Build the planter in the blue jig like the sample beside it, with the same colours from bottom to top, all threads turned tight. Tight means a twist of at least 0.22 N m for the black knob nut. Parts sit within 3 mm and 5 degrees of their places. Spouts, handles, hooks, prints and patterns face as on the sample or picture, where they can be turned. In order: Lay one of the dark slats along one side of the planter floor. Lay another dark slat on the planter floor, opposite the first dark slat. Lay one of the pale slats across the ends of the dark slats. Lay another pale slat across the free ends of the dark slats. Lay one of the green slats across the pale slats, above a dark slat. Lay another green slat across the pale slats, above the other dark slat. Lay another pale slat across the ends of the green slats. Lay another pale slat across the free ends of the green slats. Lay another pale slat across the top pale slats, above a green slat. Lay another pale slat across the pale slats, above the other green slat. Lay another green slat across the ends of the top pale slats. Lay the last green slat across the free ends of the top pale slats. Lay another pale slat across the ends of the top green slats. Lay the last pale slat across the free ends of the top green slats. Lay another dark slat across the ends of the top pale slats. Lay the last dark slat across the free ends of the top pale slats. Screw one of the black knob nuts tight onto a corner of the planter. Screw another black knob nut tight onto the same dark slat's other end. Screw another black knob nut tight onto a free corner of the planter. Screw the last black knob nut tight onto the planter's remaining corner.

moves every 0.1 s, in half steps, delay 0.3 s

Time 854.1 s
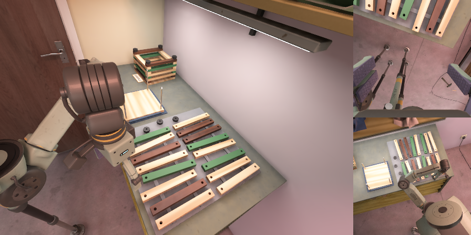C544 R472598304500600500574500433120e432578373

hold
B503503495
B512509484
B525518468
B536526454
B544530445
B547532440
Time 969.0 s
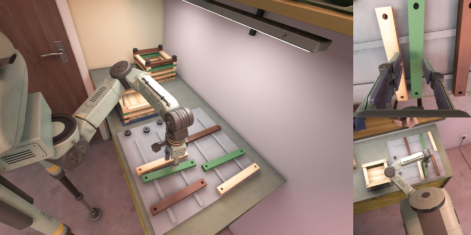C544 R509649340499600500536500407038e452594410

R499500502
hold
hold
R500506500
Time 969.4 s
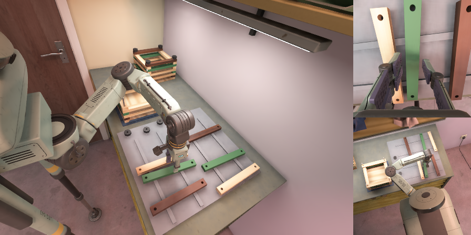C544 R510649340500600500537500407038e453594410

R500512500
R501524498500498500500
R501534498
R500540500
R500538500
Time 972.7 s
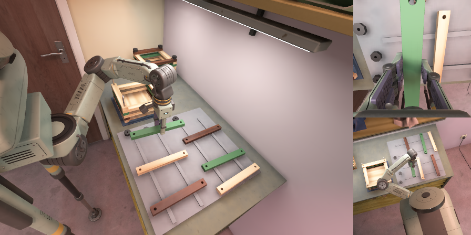C544 R492628376500600500541500409029e417594419

R455462593e428478481
R452470598502496501500e435486483
R452480600e440486479
R452490605e445494482
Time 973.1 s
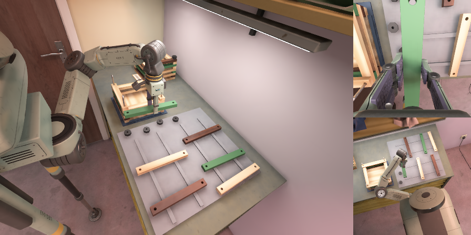C544 R482617396500600499542499409029e400589416

R450496604502498501500e455510492
R451504599502496501500e462502489
R450506604e463492483
R451504602502498501500e473500489
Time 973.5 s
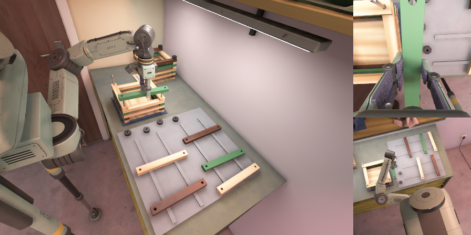C544 R472614418500600500544500410029e388589413

R451504602e484510499
R452506600500496500500e491516503
R450506604e499512504
R455506600503498499500e506510506
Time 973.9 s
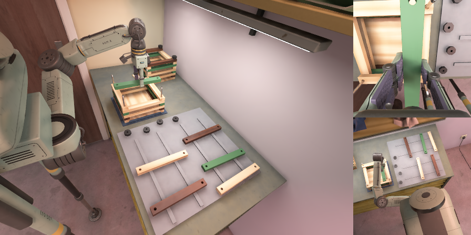C544 R461615440500600499545500411029e383589411

R455506600504498501500e512508508
R459506586e516504508
R468504570502498501500e517502507
R481502547
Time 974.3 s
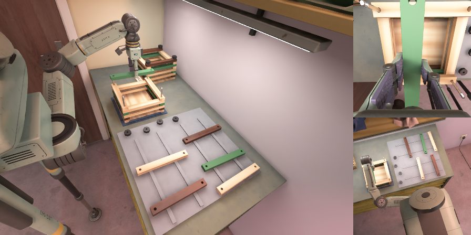C544 R450616462500600499547499412029e384592413

R488502528
R497502512
hold
R503500499
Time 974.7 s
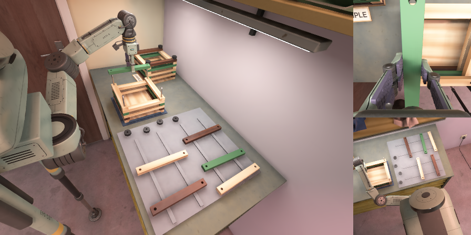C544 R444617473500600500548500412029e387592414

hold
hold
R500508500
R500516500
R500522500
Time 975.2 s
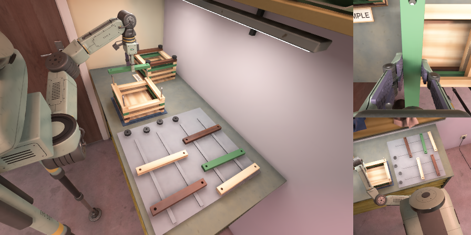C544 R445617473500600500548500412029e387592414

R500526500e490508501
R500540500e484500494
R500554500e480504494
R500558500e481514497
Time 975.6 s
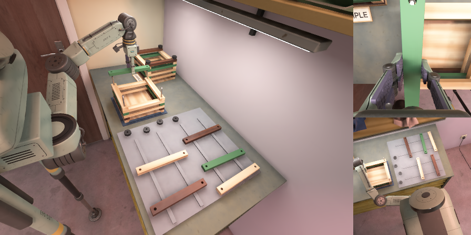C544 R445621473500600500548500412029e385594414

R500554500
R500540500
R500524500
R500510500
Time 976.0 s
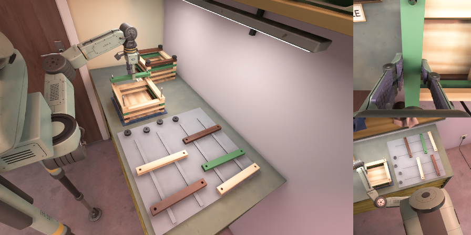C544 R445633473500600500548500412029e381597414

hold
hold
R500502500500500500510
R500502500500500500509
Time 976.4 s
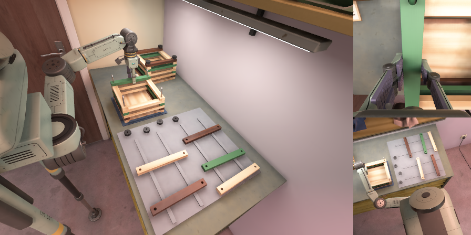C544 R445636473500600500548500412029e381599414

hold
hold
R500494500
R500484500
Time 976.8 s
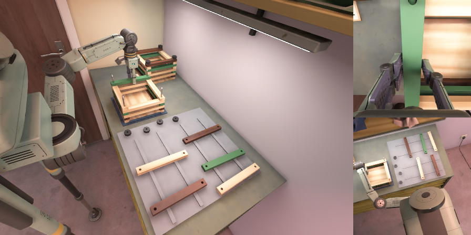C544 R445637473500600500548500412038e380599414

R501468498
R501448498
R509430494e522462496
R521414483e529452493
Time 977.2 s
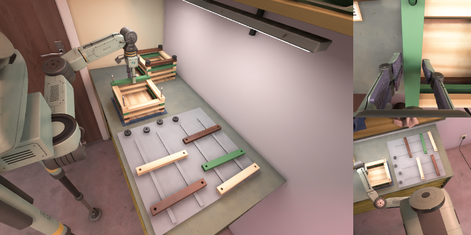C544 R445633473500600500548500412038e381597414

R539422463e531460494
R561442445e531466494
R576468433e529486503
R582486427e531496508
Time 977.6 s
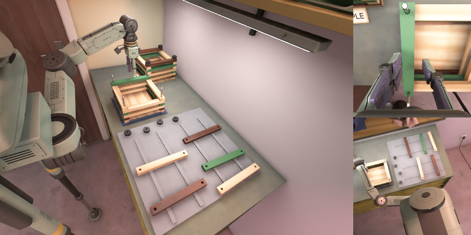C544 R449617469500600500548500412038e387589413

R583498426498502499500e531498508
R582502427e535490504
R580500426
R583500426
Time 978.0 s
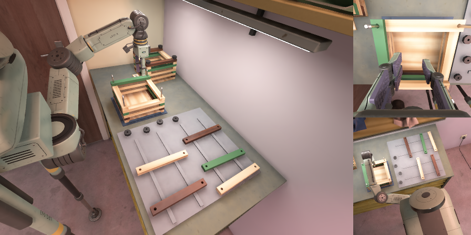C544 R466613454500600500548500412038e393586413

R582500427500502500500e551490503
R583500426
R582500425
R582502427
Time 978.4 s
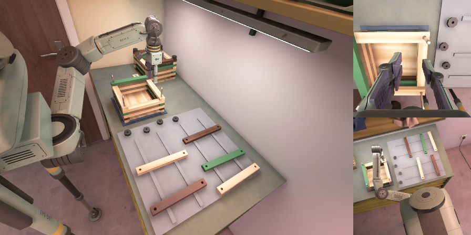C544 R484613438500600500547500412038e403584414

R582508427
R582512427498502499500
R582518427e571500495
R581526429e569498491
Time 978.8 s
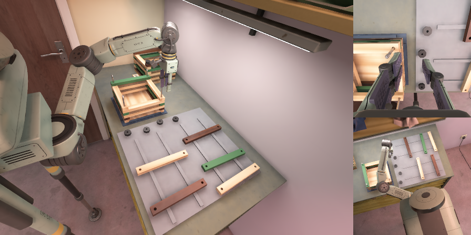C544 R501613422499600500547501412038e417583414

R578532430e567502490
R574536432e568510488
R576540433501502498500e569514486
R576542433e572514483
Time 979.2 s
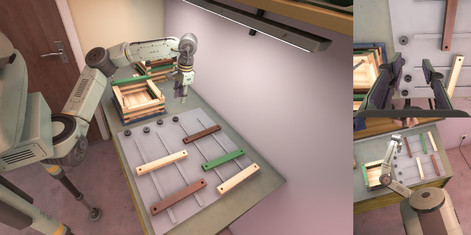C544 R519619407499600500546500411038e432583412

R577544431e574518480
R575544430e575518473
R577544431498502499500e577518467
R576542433e575520463
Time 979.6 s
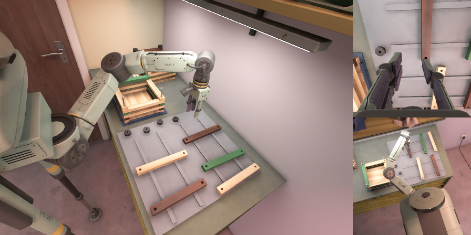C544 R535627392499600501545501411038e449586409

R576542433e573522460
R575542435
R573542433
R573542433501502498500
